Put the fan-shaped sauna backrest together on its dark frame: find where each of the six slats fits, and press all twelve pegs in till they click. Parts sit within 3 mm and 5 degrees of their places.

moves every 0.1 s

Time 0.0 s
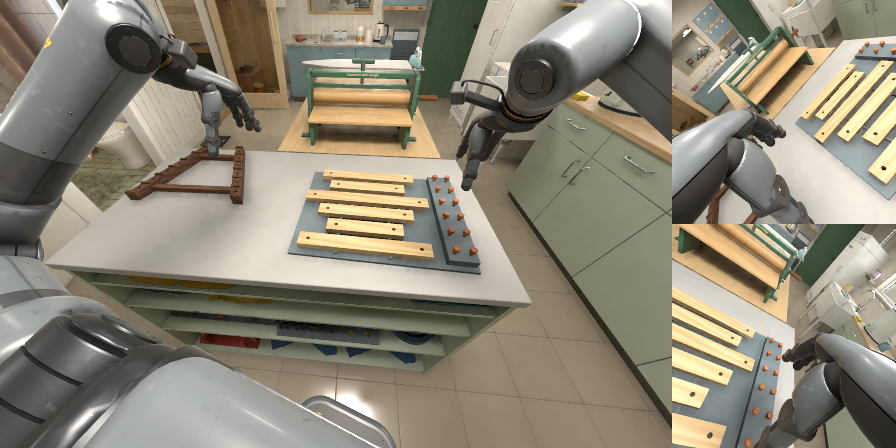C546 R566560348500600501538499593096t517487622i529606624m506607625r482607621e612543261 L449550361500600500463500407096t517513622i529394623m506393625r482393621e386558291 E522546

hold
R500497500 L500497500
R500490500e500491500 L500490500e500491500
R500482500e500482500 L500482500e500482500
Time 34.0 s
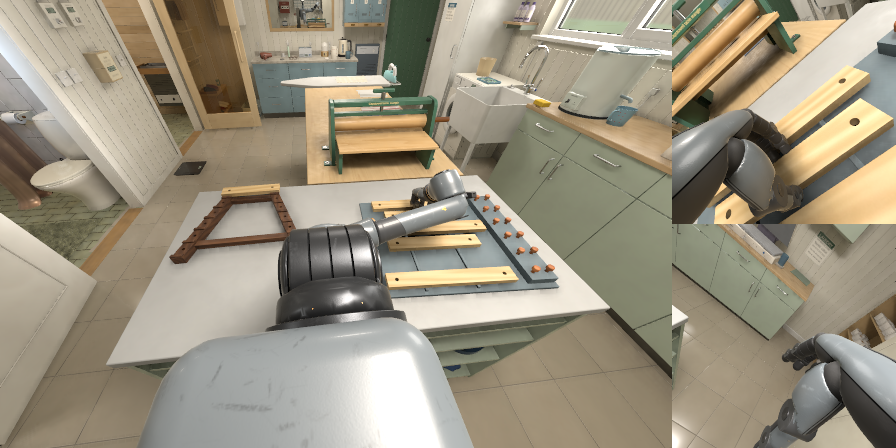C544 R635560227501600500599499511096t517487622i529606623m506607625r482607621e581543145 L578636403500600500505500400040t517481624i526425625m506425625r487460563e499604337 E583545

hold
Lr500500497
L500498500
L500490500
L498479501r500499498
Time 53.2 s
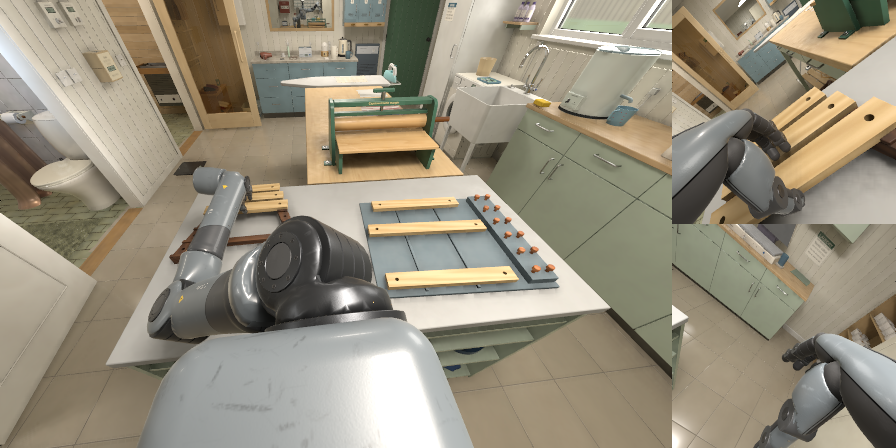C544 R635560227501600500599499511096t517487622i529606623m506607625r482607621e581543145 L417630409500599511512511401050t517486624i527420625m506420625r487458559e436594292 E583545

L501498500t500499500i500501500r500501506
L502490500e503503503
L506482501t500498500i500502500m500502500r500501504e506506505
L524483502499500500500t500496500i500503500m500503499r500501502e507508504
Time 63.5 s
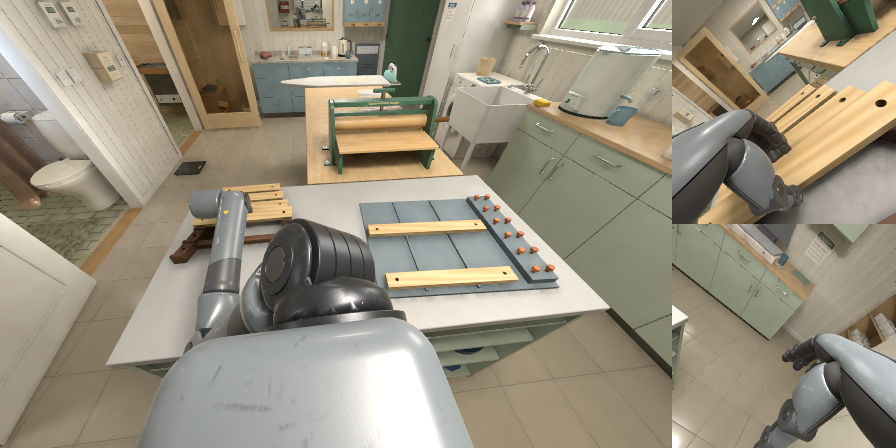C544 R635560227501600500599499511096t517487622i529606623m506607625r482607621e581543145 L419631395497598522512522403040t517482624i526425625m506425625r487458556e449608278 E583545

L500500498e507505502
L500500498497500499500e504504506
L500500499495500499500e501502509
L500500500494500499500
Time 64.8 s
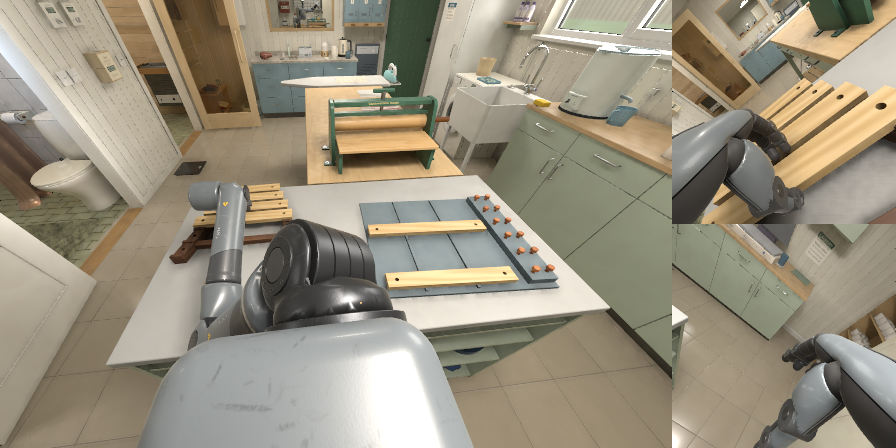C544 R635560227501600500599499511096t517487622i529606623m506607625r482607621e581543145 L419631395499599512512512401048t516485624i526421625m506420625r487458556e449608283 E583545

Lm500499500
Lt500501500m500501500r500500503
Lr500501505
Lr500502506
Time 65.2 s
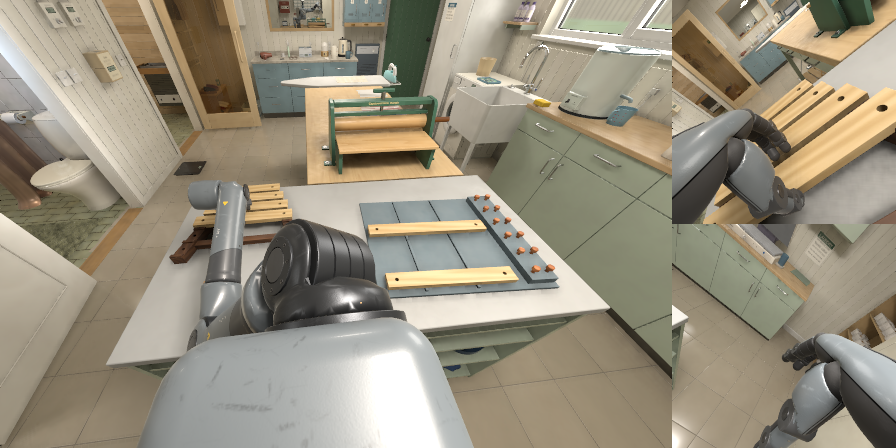C544 R635560227501600500599499511096t517487622i529606623m506607625r482607621e581543145 L419631396499599512512512402049t516486624i527421625m506421625r487459560e448608284 E583545

L500498500t501500500r500501506
L501490500r500500505
L505481503r500500504
L519482512499501500500t500495500i500502500m500502500r500500502
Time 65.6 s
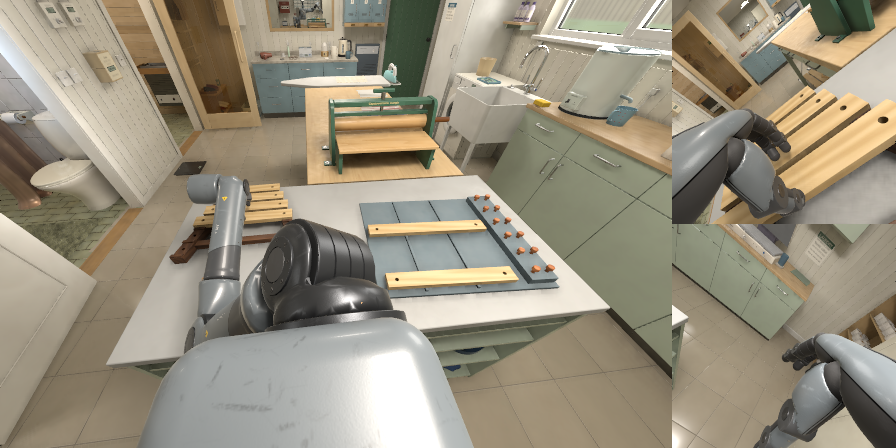C544 R635560227501600500599499511096t517487622i529606623m506607625r482607621e581543145 L421625397499599512512512402049t517486624i527421625m506421625r487460566e447607285 E583545

L533487522t500498500m500501500r500500501
L543493527499500500500t500495499i500503499m500503499
L547497528499500500500t500501500i500501500m500500499
L548499526m500499500
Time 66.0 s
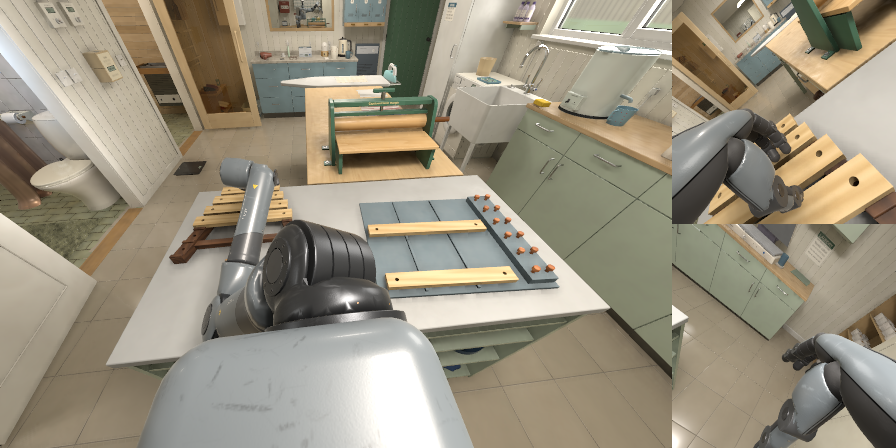C544 R635560227501600500599499511096t517487622i529606623m506607625r482607621e581543145 L440623408499599510512510401043t517482623i526423624m506423624r487460566e450608294 E583545

L548500524499501500500m500499500
L549499523m500500501
L550499522
L551500520
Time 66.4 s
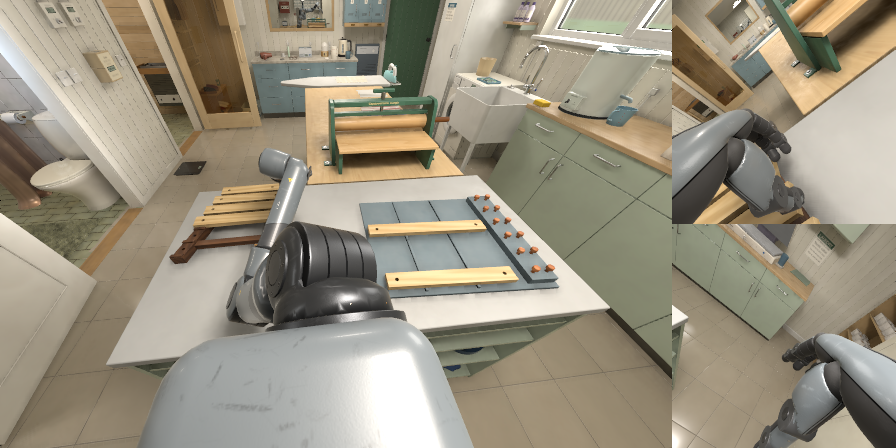C544 R635560227501600500599499511096t517487622i529606623m506607625r482607621e581543145 L462623418499600509511510401045t517484624i526423625m506423625r487460567e457611305 E583545

L551500517499501500500
L551500515
L552500512
L553499509499501500500
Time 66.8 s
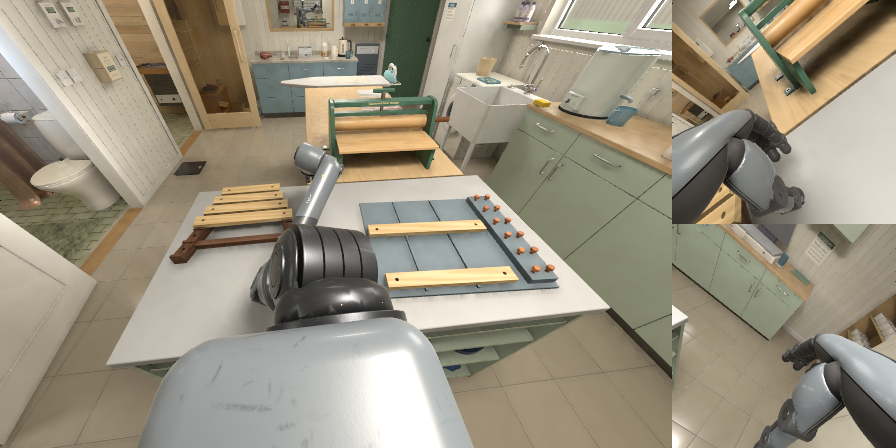C544 R635560227501600500599499511096t517487622i529606623m506607625r482607621e581543145 L485623424499600508510508401045t517484624i526423625m506423625r487460567e466612315 E583545

L554499505
L554500501499501500500
L554500497
L553499493499501499500
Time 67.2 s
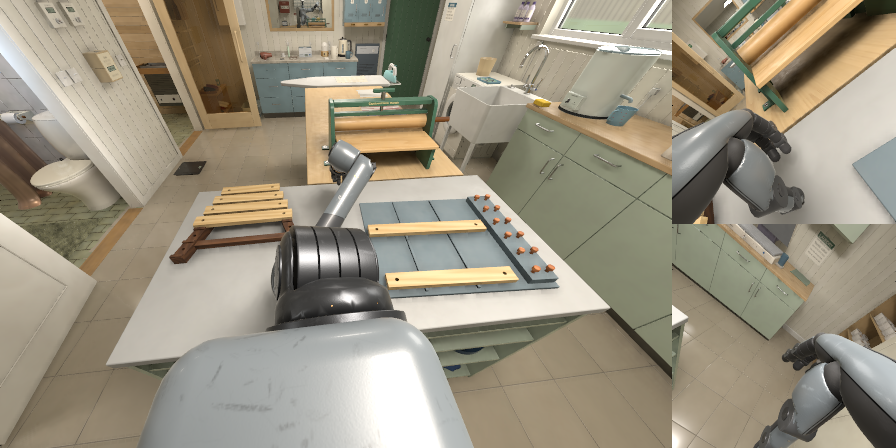C544 R635560227501600500599499511096t517487622i529606623m506607625r482607621e581543145 L510623424499600507509507401045t517484624i526423625m506423625r487460567e477613321 E583545

L552499488
L551500483499501500500
L549500478498501500500
L547500474
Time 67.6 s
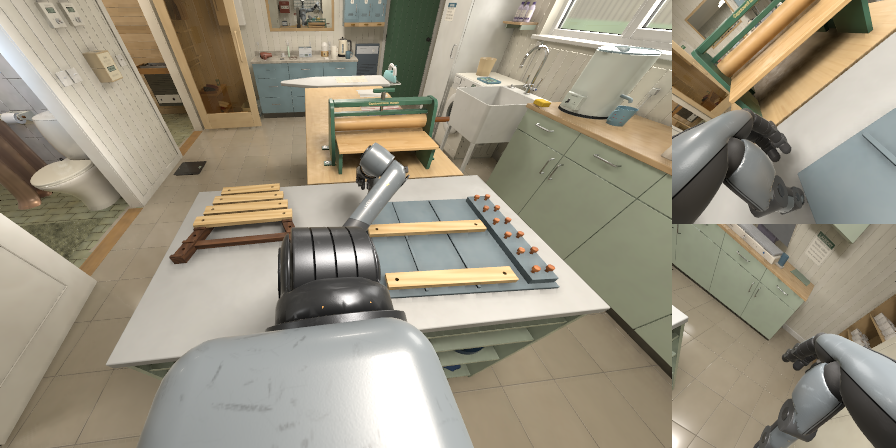C544 R635560227501600500599499511096t517487622i529606623m506607625r482607621e581543145 L532623415499600505508505400045t517484624i526423625m506423625r487460567e487615322 E583545

L545499470
L542499467499501500500
L539500463498501500500e515505491
L536500461e513506490
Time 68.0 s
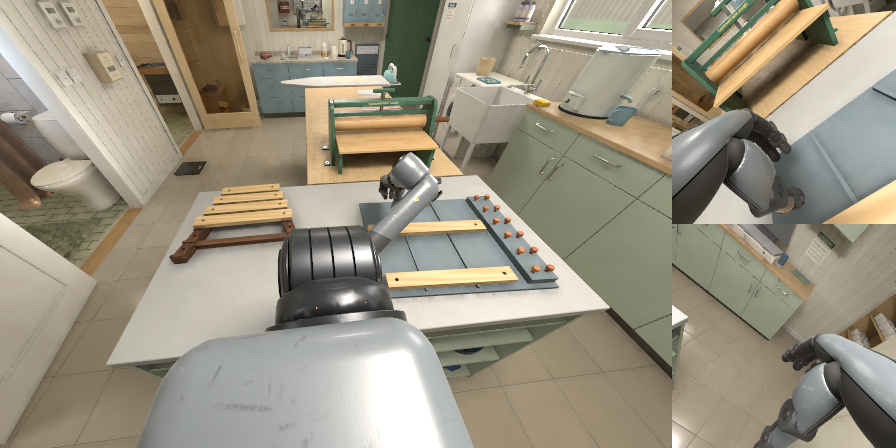C544 R635561227501600500599499511096t517487622i529606623m506607625r482607621e581543145 L550623400499600504507504400045t517484624i526423625m506423625r487460567e495618318 E583545

L534500459498501499500e514507488
L532500457e514507486
L530499455e514506485
L527499453498500500500e513505484
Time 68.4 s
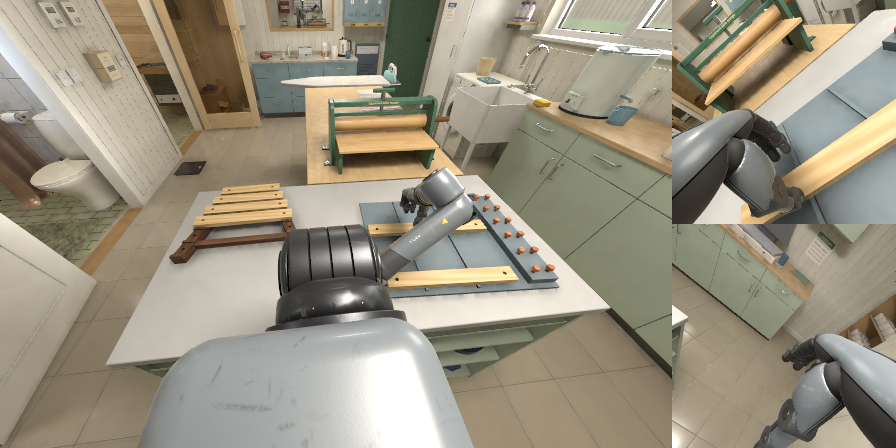C544 R635560227501600500599499511096t517487622i529606623m506607625r482607621e581543145 L564622380500600502506502400045t517484624i526423625m506423625r487460567e501621312 E583545

L525500452498501500500
L524500452
L522500451
L520501450498500500500
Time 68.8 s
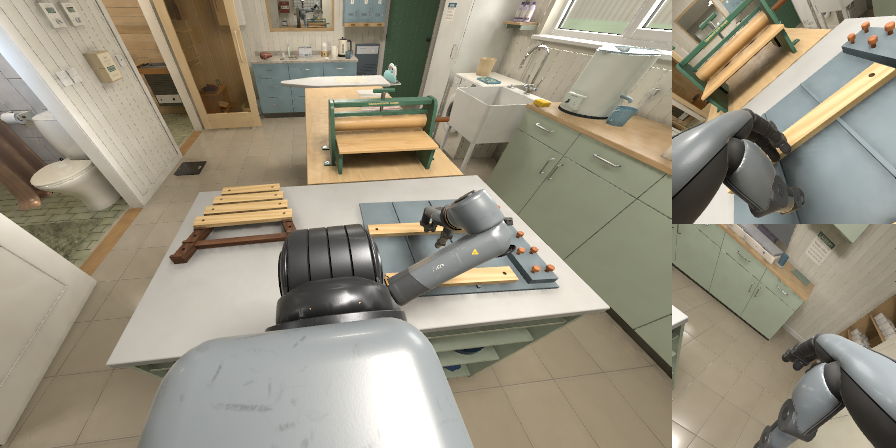C544 R635560227501600500599499511096t517487622i529606623m506607625r482607621e581543145 L574623359500600501506501400045t517484624i526423625m506423625r487460567e506623304 E583545

L519502450e510503483
L517506452
L514510457
L510513470
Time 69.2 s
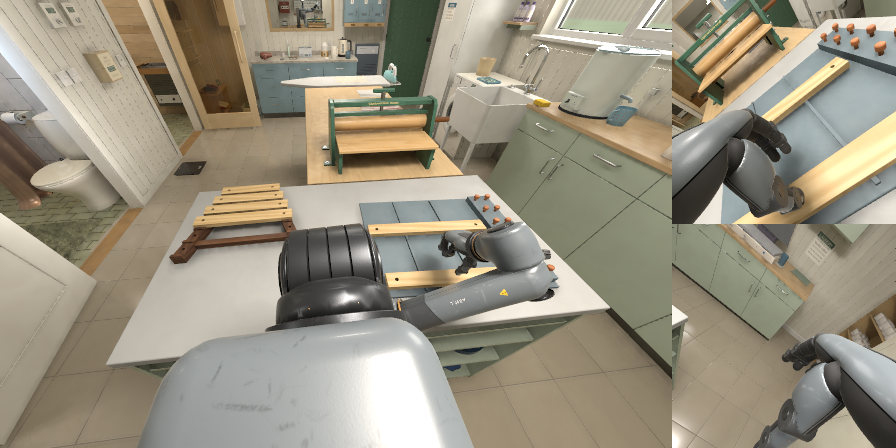C544 R635560227501600500599499511096t517487622i529606623m506607625r482607621e581543145 L581626339500600501505501400045t517484624i526423625m506423625r487460567e508625295 E583545

L505514484
L502510494
hold
hold
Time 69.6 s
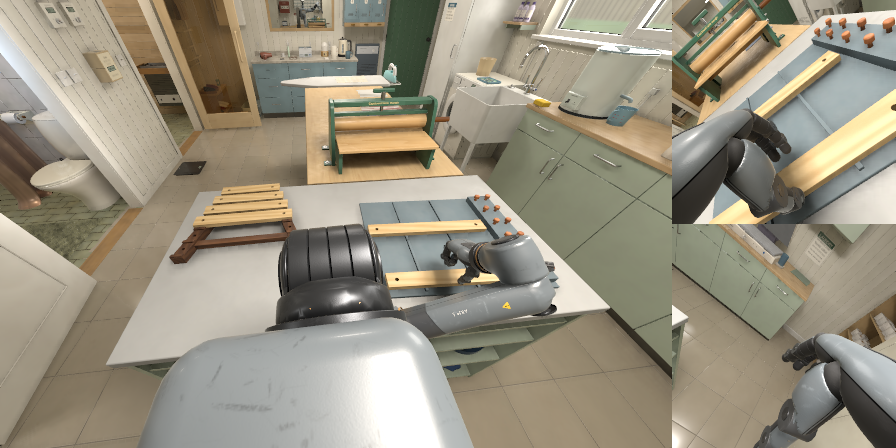C544 R635560227501600500599499511096t517487622i529606623m506607625r482607621e581543145 L582629336500600500505500400045t517484624i526423625m506423625r487460567e507625292 E583545

hold
L500504501
L501509502499501500500
L500512502
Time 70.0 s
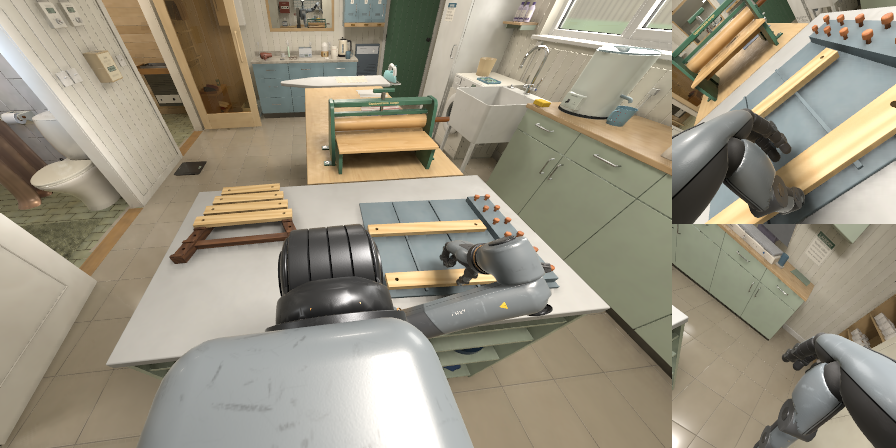C544 R635560227501600500599499511096t517487622i529606623m506607625r482607621e581543145 L582632336500600499505499400045t517484624i526423625m506423625r487460567e507625292 E583545

L500512501
L500511500
L500510500
L500506500
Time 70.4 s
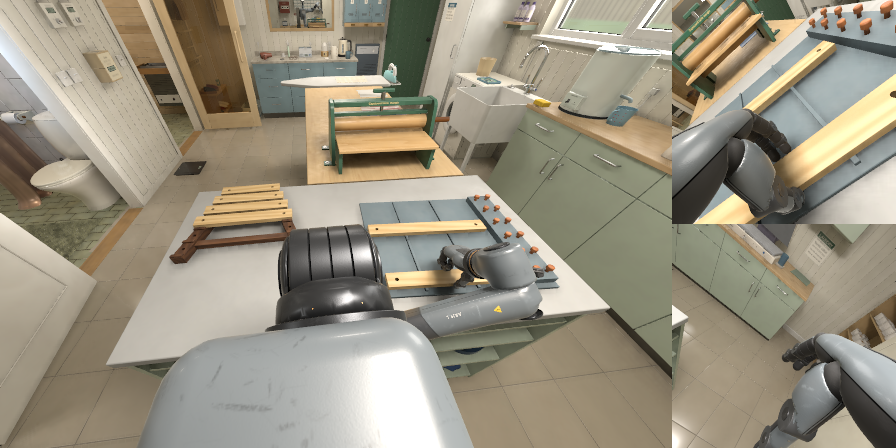C544 R635560227501600500599499511096t517487622i529606623m506607625r482607621e581543145 L582636337500600499505499400045t517484624i526423625m506423625r487460567e504625291 E583545

hold
hold
Lt500495500i499505500m500506500
hold
Lt500499500i500502500m500502500
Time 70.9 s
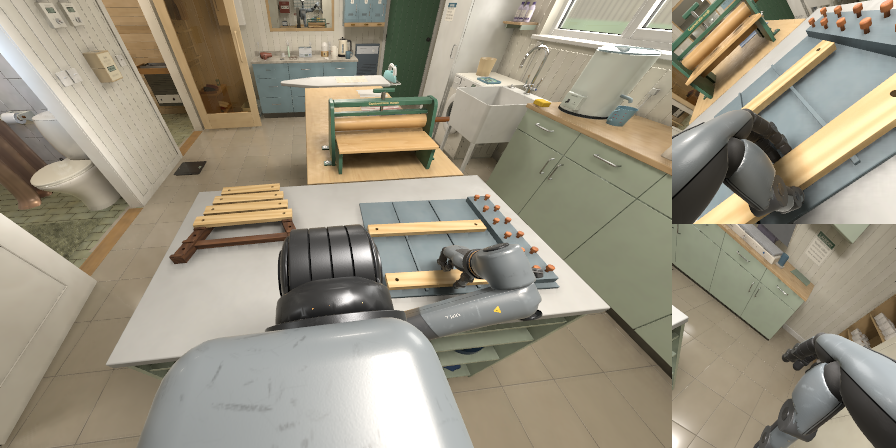C544 R635560227501600500599499511096t517487622i529606623m506607625r482607621e581543145 L582636337500600499505499400042t517484624i526425625m506425625r487460567e504625291 E583545

Lt500493499i500502499m500502499r500500499
Lt501486498i500505499m500505498r500500497
Lt501481496i499508498m500508497
L500500500r500500497
Lt502482496i499510498m500509497r500500497
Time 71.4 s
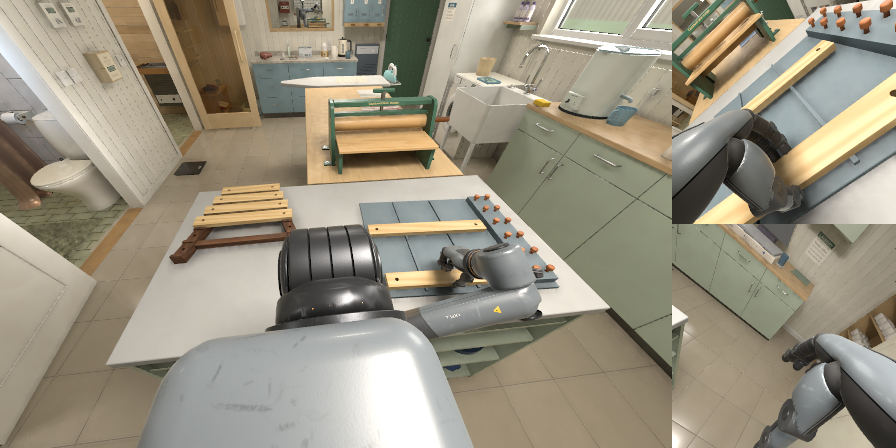C544 R635560227501600500599499511096t517487622i529606623m506607625r482607621e581543145 L582637337500600499504499400040t517481623i526425624m506425625r487460563e504625291 E583545

Lr500500497
Li499509499r500500497
Lm500509498r500500497
L500494500
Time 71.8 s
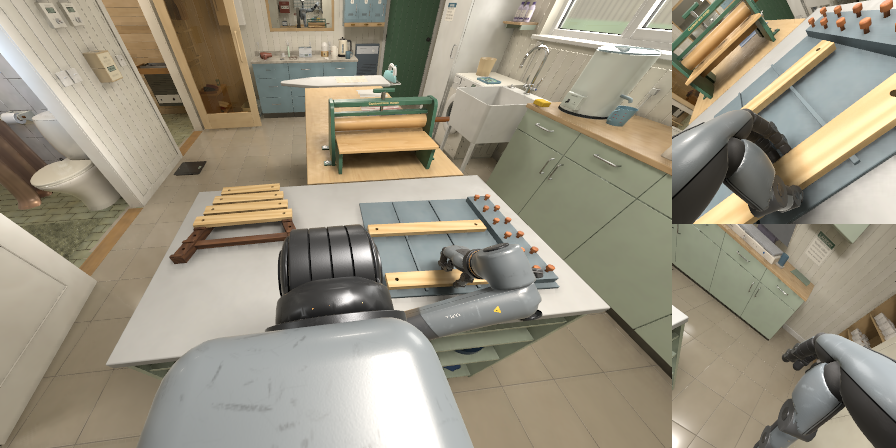C544 R635560227501600500599499511096t517487622i529606623m506607625r482607621e581543145 L582636337500600499504499400040t517481623i526425625m506425625r487460559e504625291 E583545

L500485500r500499498
L499475505e511498511
L497467513501500501500
L495468527r500499499
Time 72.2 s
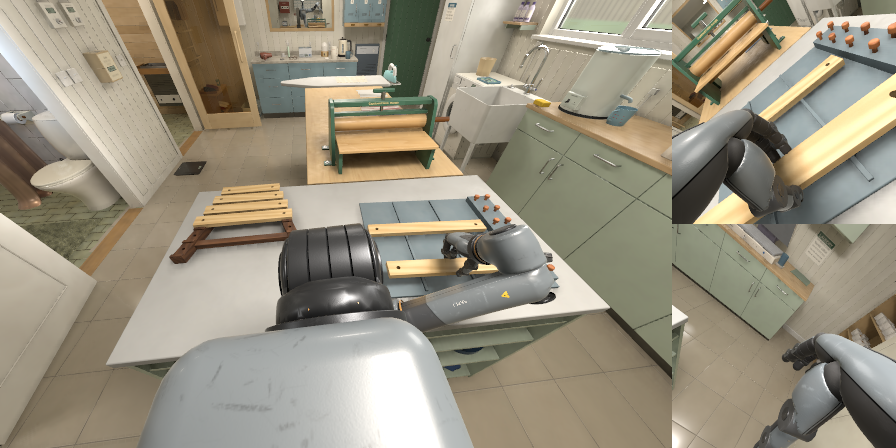C544 R635560227501600500599499511096t517487622i529606623m506607625r482607621e581543145 L581625341499600500504500400040t517482623i526425625m506425625r487459558e509624295 E583545

L493478541501500500500
L492487549
L490494552501500500500
L489498553502500500500e495493524
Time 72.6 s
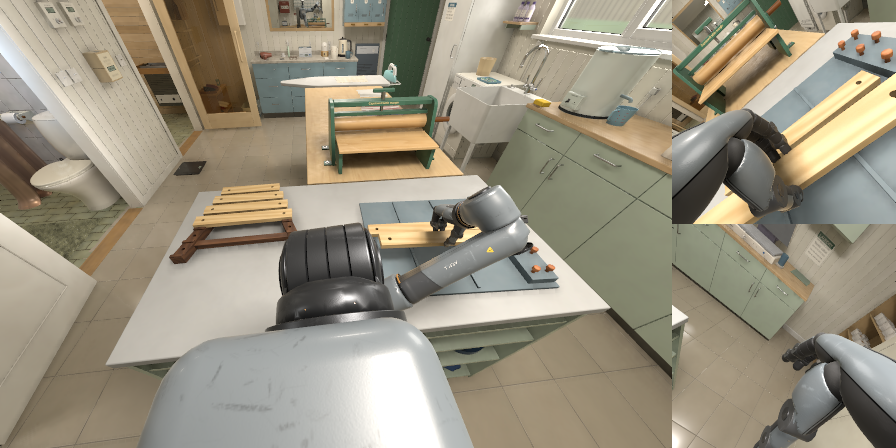C544 R635560227501600500599499511096t517487622i529606623m506607625r482607621e581543145 L578620362499600500505501400040t517481623i526425625m506425625r487458557e512622304 E583545

L488499553502499500500e494492525
L486499552502499500500e495492523
L486499552e495492521
L485500552502500500500e495491521
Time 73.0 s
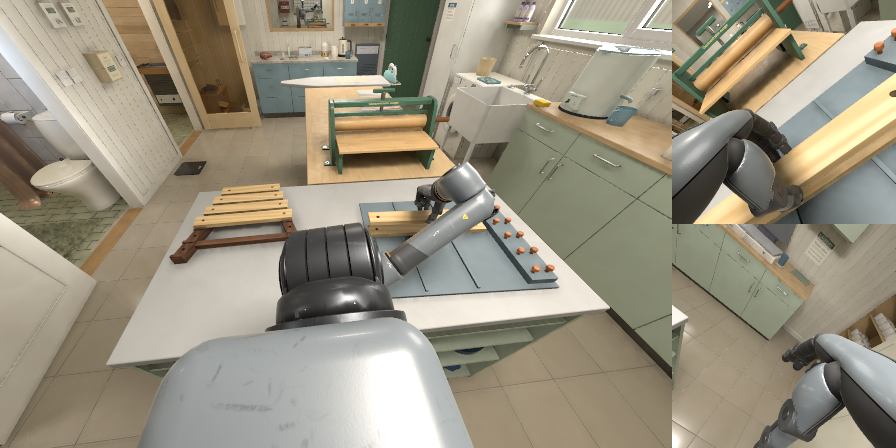C544 R635561227501600500599499511096t517487622i529606623m506607625r482607621e581543145 L572620386499600502505502400040t517481623i526425625m506425625r487458557e510619315 E583545

L483500551e494491521
L482500551502499500500e494490521
L481499551503499499500
L478499550
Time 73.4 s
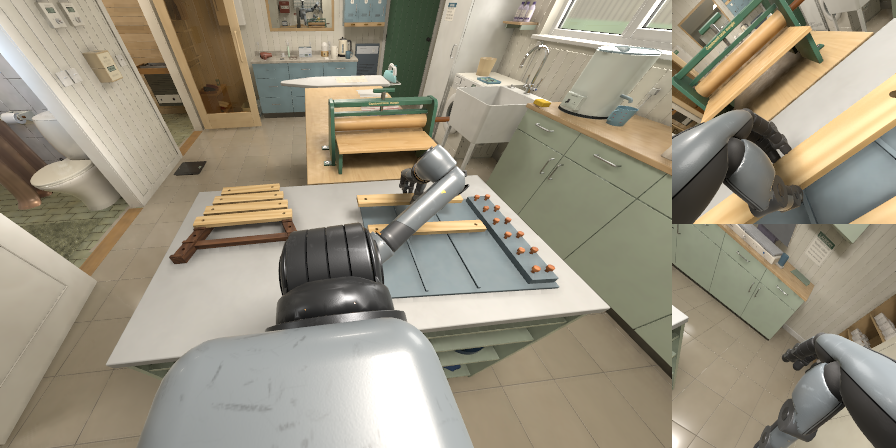C544 R635560227501600500599499511096t517487622i529606623m506607625r482607621e581543145 L564620408499600504506504400040t517481623i526425625m506425625r487458557e508614324 E583545

L476500548503499500500
L474500547
L471500546503500500500
L467499543503500500500
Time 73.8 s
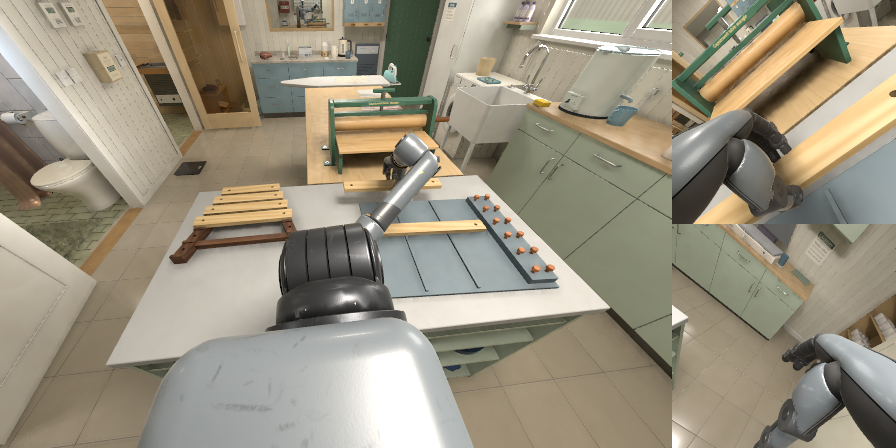C544 R635561227501600500599499511096t517487622i529606623m506607625r482607621e581543145 L552619429499600507507507400040t517481623i526425625m506425625r487458557e506608332 E583545

L464500540503499500500
L460500537503499501500
L456500532503499501500e480490511
L452500526503499500500
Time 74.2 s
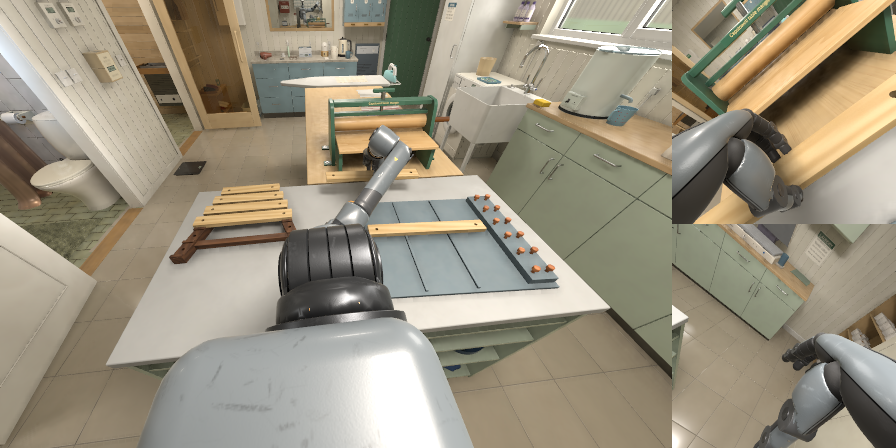C544 R635560227501600500599499511096t517487622i529606623m506607625r482607621e581543145 L534619445498600510508510401040t517481623i526425625m506425625r487458557e500603338 E583545

L449500519503499500500
L447499511503499500500
L446499503503499500500
L446499496503499501500
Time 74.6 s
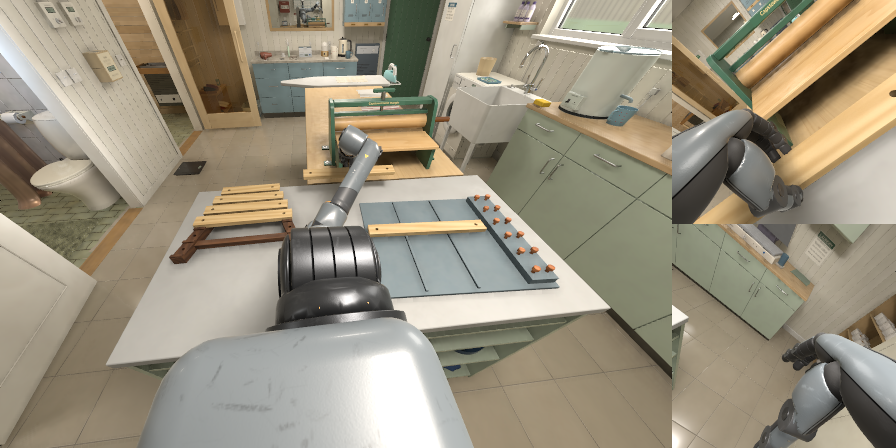C544 R635560227501600500599499511096t517487622i529606623m506607625r482607621e581543145 L511619449499599514509514401040t517481623i526425625m506425625r487458557e489603337 E583545

L447499490503499501500
L448500485
L449500481502499500500e470509477
L451500477
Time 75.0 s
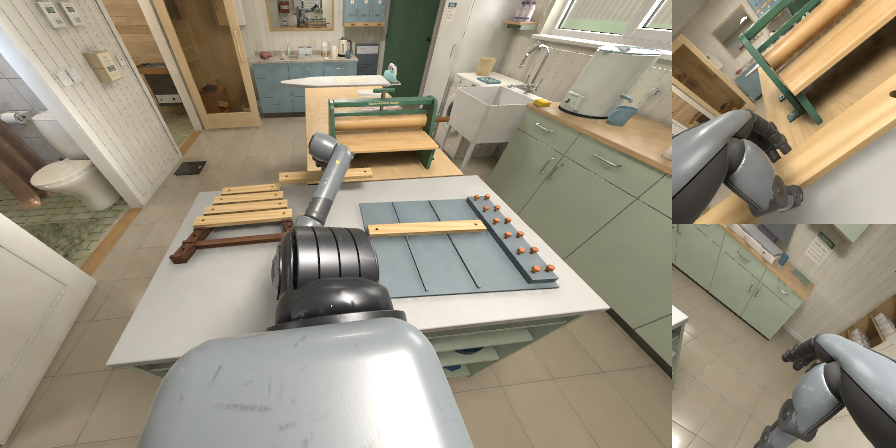C544 R635560227501600500599499511096t517487622i529606623m506607625r482607621e581543145 L488619442498598517510518402040t517481623i526425625m506425625r487458557e476607329 E583545

L452500474501499501500
L454499471501499501500
L455499469501500500500
L456500468501500500500
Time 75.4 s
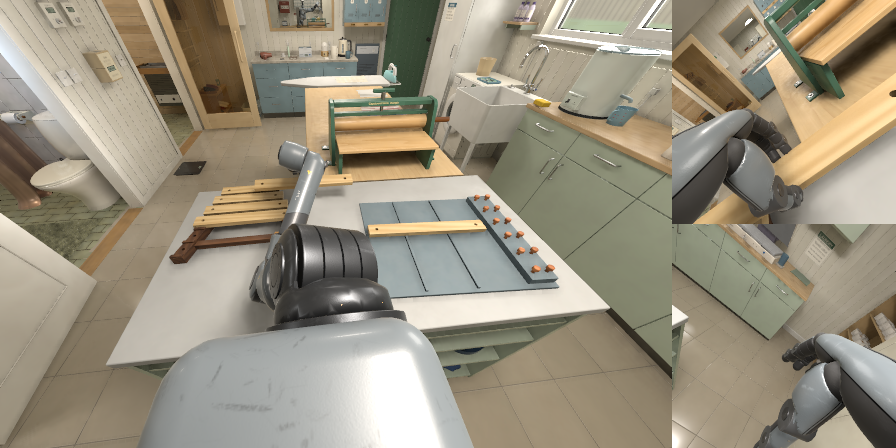C544 R635561227501600500599499511096t517487622i529606623m506607625r482607621e581543145 L467619429497598519510520403040t517481623i526425625m506425625r487458557e465611316 E583545

L458500467501499500500
L459500466501499500500
L459500464
L460500463501500500500
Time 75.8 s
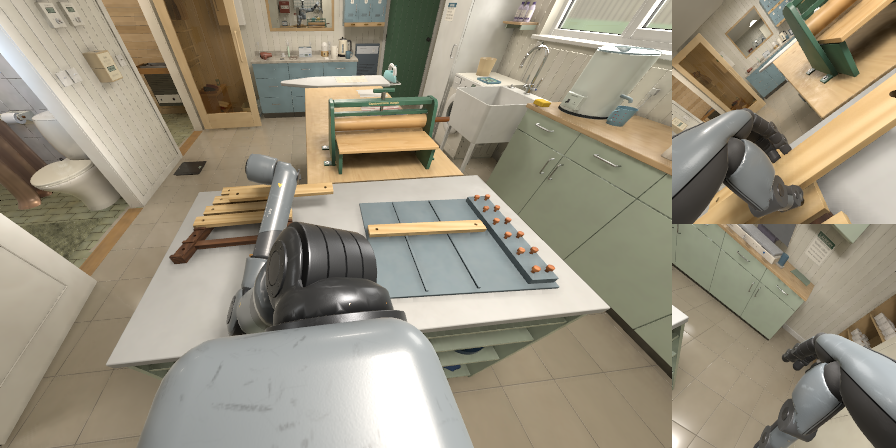C544 R635560227501600500599499511096t517487622i529606623m506607625r482607621e581543145 L449619414497598521511522403040t517481623i526425625m506425625r487458557e458613300 E583545

L461499463
L462500462
L462501461501499500500
L463502462e504503471
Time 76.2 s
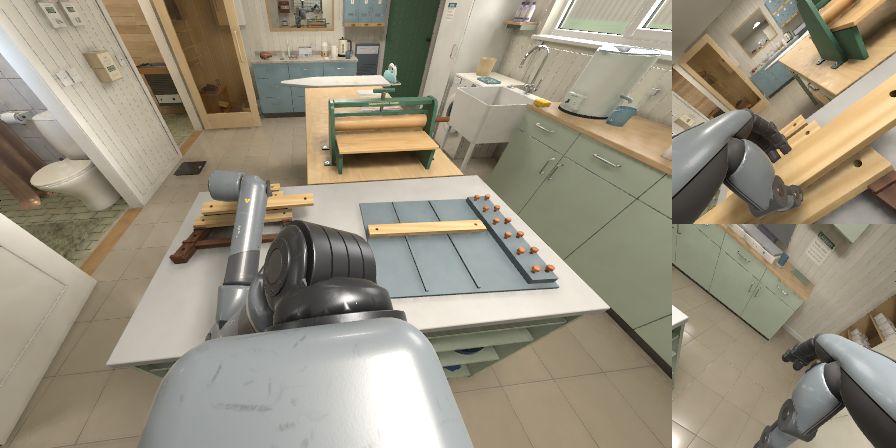C544 R635560227501600500599499511096t517487622i529606623m506607625r482607621e581543145 L432619397497597523512524404040t517481623i526425625m506425625r487458557e453612283 E583545

L466503463e516510483
L473505469e519511492
L480506478e515508497
L488504488499500501500e509505500
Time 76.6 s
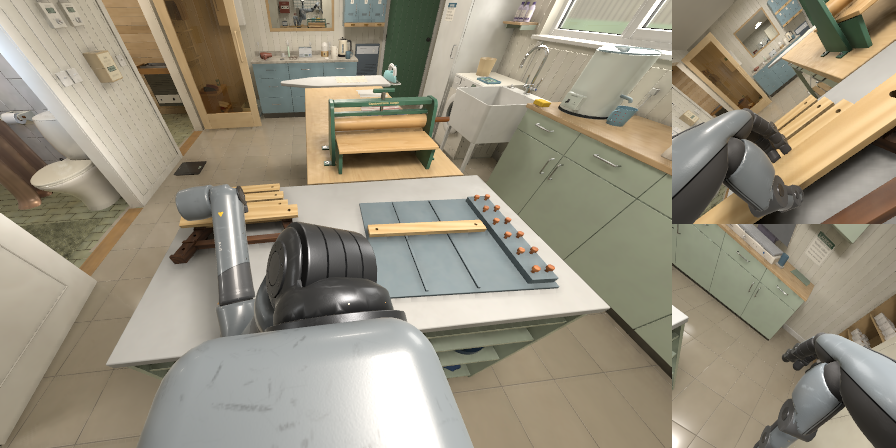C544 R635560227501600500599499511096t517487622i529606623m506607625r482607621e581543145 L421621385497597523512524404040t517481623i526425625m506425625r487458557e460616278 E583545

L495502495e504502501
hold
hold
hold
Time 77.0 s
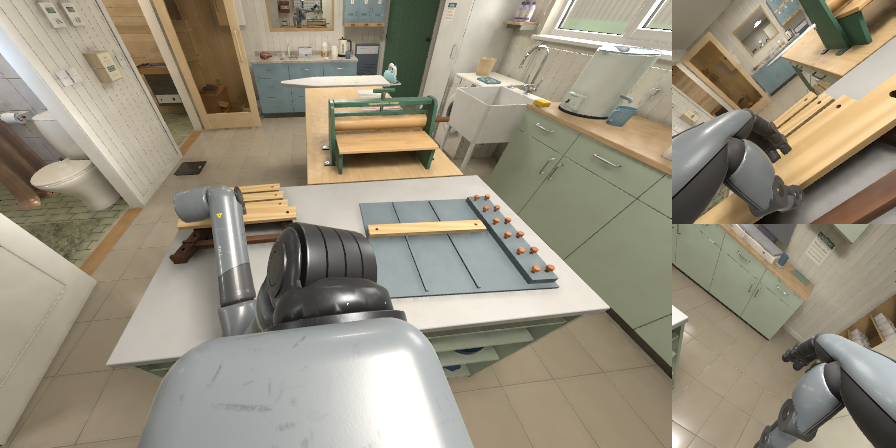C544 R635560227501600500599499511096t517487622i529606623m506607625r482607621e581543145 L420622385496597523512523403040t517481623i526425625m506425625r487458557e461616278 E583545

L500503498499501499500e501501503
L500508496498501498500e504503504
L500511494498501498500e511506504
L501511494e516508505
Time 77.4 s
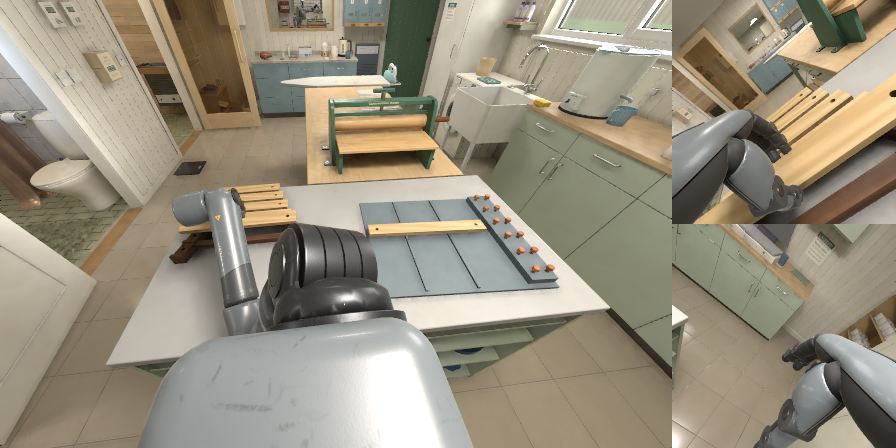C544 R635560227501600500599499511096t517487622i529606623m506607625r482607621e581543145 L420626383499598521511521403040t517481623i526425625m506425625r487458557e464618279 E583545

L501511495e515507504
L501510497e512505503
L500508498e509504504
L500506500e508504505
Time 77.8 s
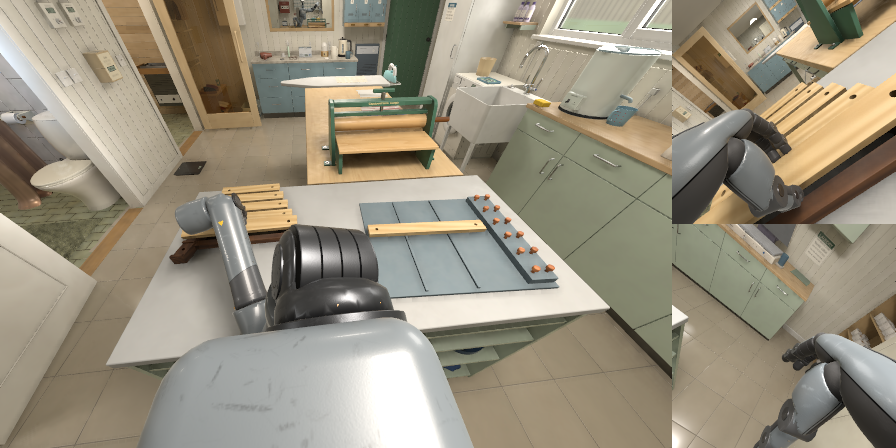C544 R635560227501600500599499511096t517487622i529606623m506607625r482607621e581543145 L421630382499598521511520403040t517481623i526425625m506425625r487458557e469620281 E583545

L499504500e508503506
L500503499e508503506
Le507503505
L500500498e506503505
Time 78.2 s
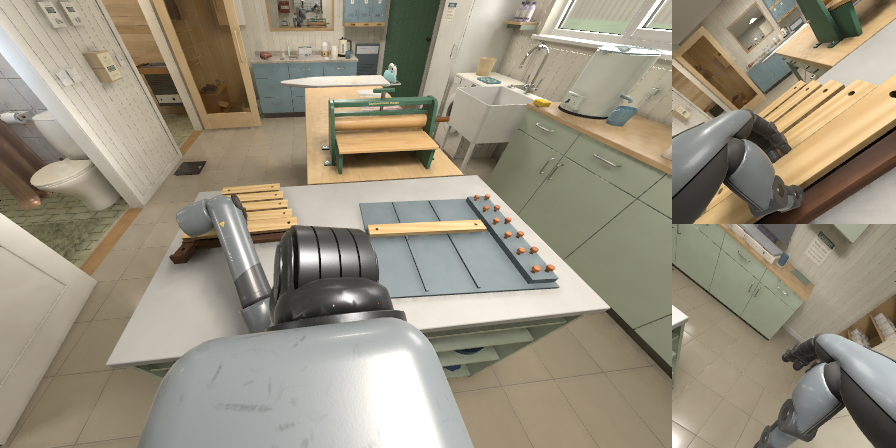C544 R635560227501600500599499511096t517487622i529606623m506607625r482607621e581543145 L421631381499598521511521403040t517481623i526425625m506425625r487458557e473622283 E583545

L500499498497500500500e504501508
L500500499495500499500e501500511
L500501501494500499500
L500501501493500499500t501487498i500507499m500507498r500499499
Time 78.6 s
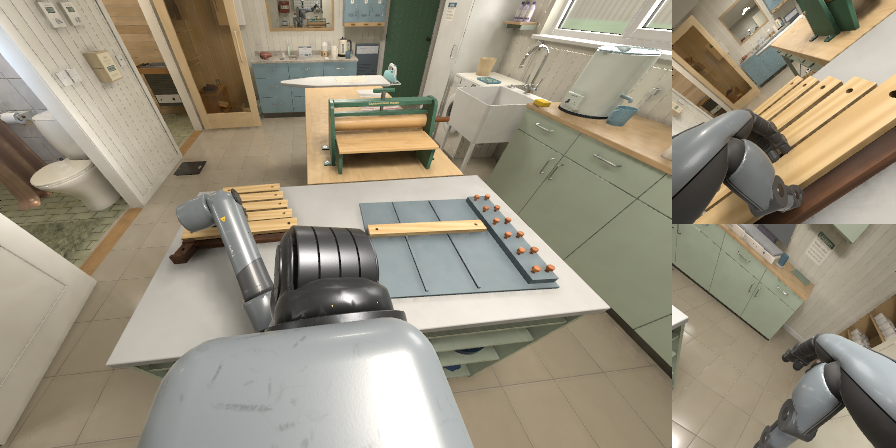C544 R635560227501600500599499511096t517487622i529606623m506607625r482607621e581543145 L421632381500599513511513401040t517481623i526425625m506425625r487458557e473622287 E583545

L500500500t500496500i500503500m500503500r500499500
Lt500501500i500499500m500499500r500501500
Lt500501500i500499500m500499500r500501501
Lt500501500i500499500m500499500
Lt500501500
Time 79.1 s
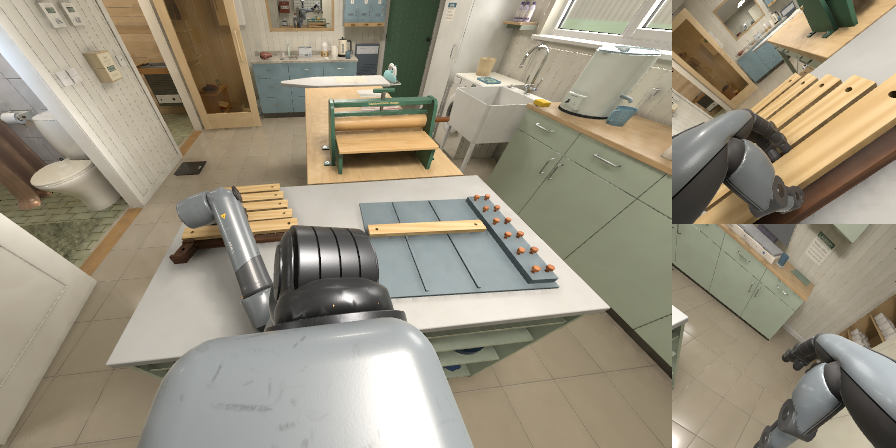C544 R635560227501600500599499511096t517487622i529606623m506607625r482607621e581543145 L421632381500599511511511401044t517483624i526423625m506423625r487458557e472621288 E583545

Lt500503500i500498500m500498500
L500499500
L500498501m500498499
L500497501
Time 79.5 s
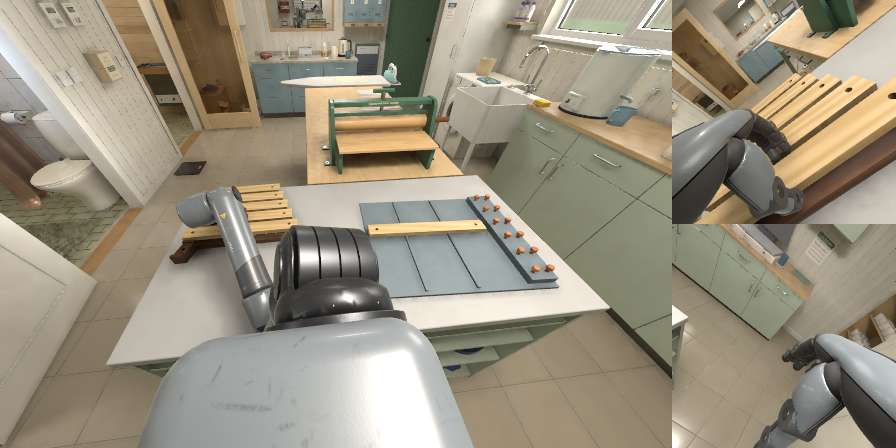C544 R635560227501600500599499511096t517487622i529606623m506607625r482607621e581543145 L421631381500599511511511401048t517485624i526421625m506421625r487458558e472621289 E583545

L499497501r500501504
Lr500501505
L500499500r500501506
Lr500500505
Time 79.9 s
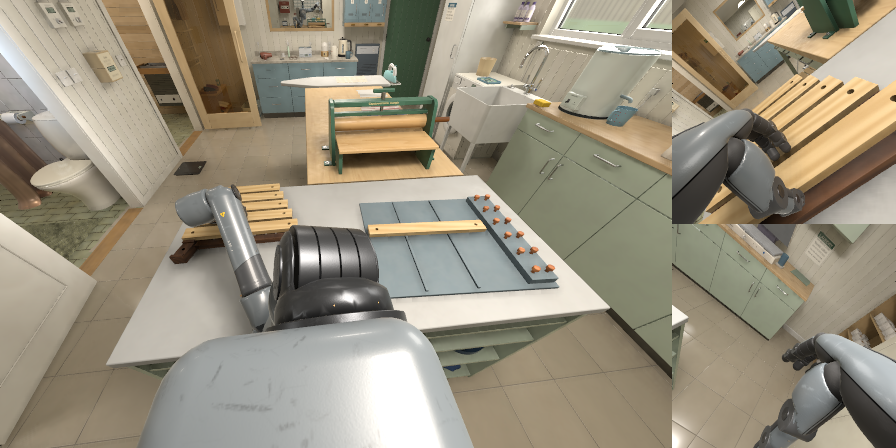C544 R635560227501600500599499511096t517487622i529606623m506607625r482607621e581543145 L421630382500599511511511401049t517486623i526421625m506421624r487459562e471621289 E583545

Lr500500504
L500498500
L502490501
L507482502499500500500t500498500i500502499m500502500r500500501
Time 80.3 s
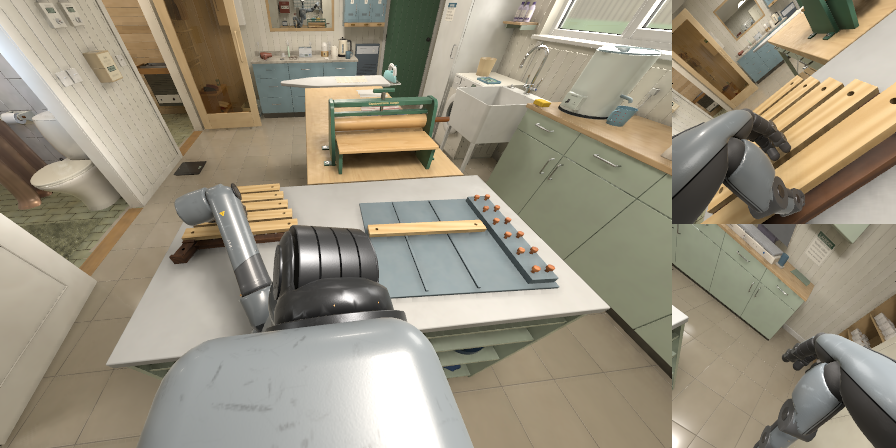C544 R635560227501600500599499511096t517487622i529606623m506607625r482607621e581543145 L421628382501599511511511401049t517486623i526421625m506421624r487459566e471621289 E583545

L523483506t500496500i500503500
L541488510499500500500t500499500i500501500
L551494511499501500500e524507505
L554497511499501500500t500501500e527507505
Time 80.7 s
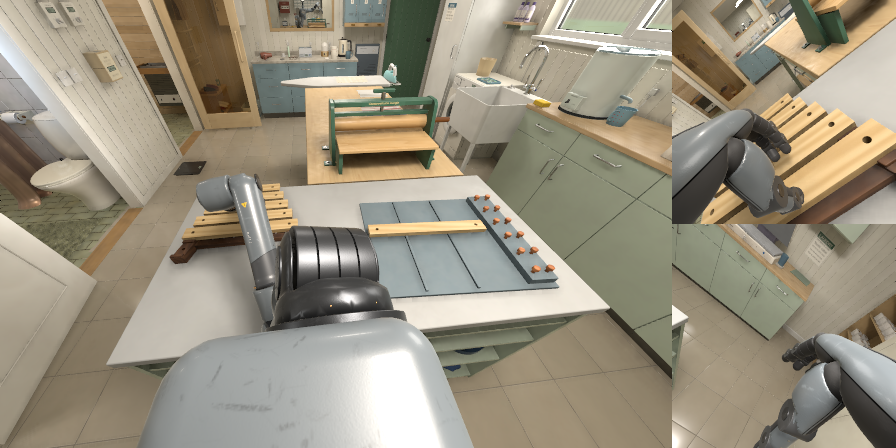C544 R635560227501600500599499511096t517487622i529606623m506607625r482607621e581543145 L437623385500600510511510401045t517484624i526423625m506423624r487459567e477623291 E583545

L554499511499501500500e526506503
L554500510498501500500e525505503
L554500509
L554500508499501500500
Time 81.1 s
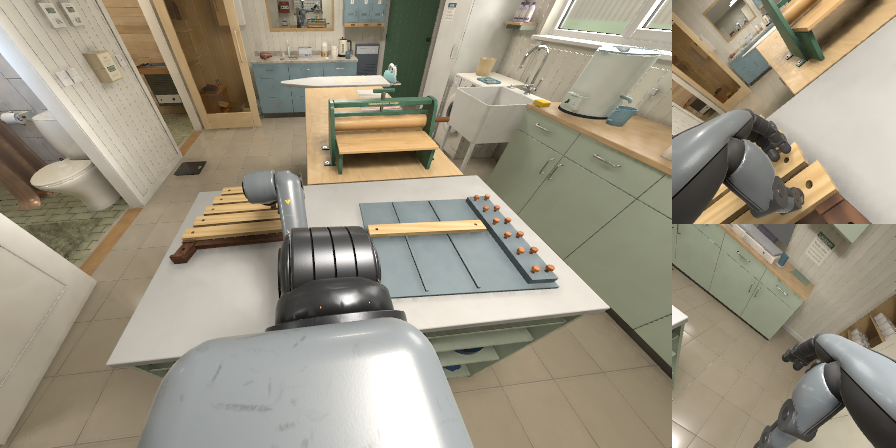C544 R635560227501600500599499511096t517487622i529606623m506607625r482607621e581543145 L461623389500600508510508401045t517484624i526422625m506423624r487459567e488625292 E583545

L555500507499501500500
L555500506499501500500
L555500505499501500500
L554500504498501500500
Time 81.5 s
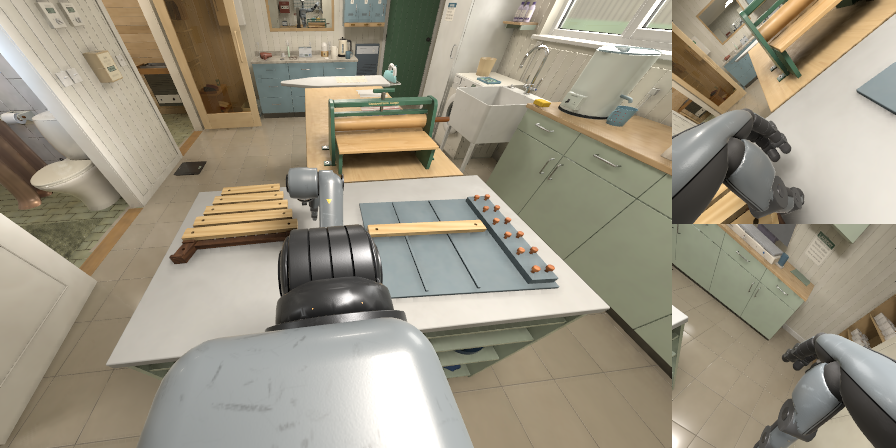C544 R635561227501600500599499511096t517487622i529606623m506607625r482607621e581543145 L485623392500600506508506401045t517484624i526422625m506423624r487459567e499625293 E583545

L554500503
L555500502499501499500
L556501501499501499500
L555500501499501500500
